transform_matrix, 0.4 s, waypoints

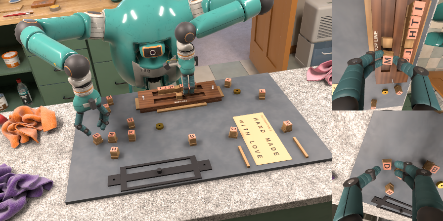R 571 -246 932, 0 0 -100, -55 83 0, 30, tips 0 -25 145, 12 23 147, -12 23 146. L 414 97 933, -11 -1 -99, -99 0 11, 17, tips 0 18 145, 12 -16 146, -12 -17 146. Base. Camera 1439 -65 1605, -80 6 -60, 14 99 -9
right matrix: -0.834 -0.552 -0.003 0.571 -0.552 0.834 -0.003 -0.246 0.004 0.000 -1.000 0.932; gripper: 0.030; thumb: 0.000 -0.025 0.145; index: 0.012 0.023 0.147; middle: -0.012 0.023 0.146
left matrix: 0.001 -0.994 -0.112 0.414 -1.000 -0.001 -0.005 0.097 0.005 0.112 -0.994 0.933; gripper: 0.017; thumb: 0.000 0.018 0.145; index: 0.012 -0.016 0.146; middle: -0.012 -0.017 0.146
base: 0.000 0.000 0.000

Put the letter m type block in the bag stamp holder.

right matrix: -0.829 -0.559 -0.004 0.574 -0.559 0.829 -0.003 -0.246 0.005 0.000 -1.000 0.925; gripper: 0.031; index: 0.012 0.023 0.146; middle: -0.012 0.022 0.146
left matrix: 0.046 -0.994 -0.095 0.415 -0.999 -0.046 -0.005 0.090 0.000 0.095 -0.995 0.927; gripper: 0.003; thumb: 0.000 0.009 0.142; index: 0.012 -0.010 0.144; middle: -0.012 -0.010 0.144
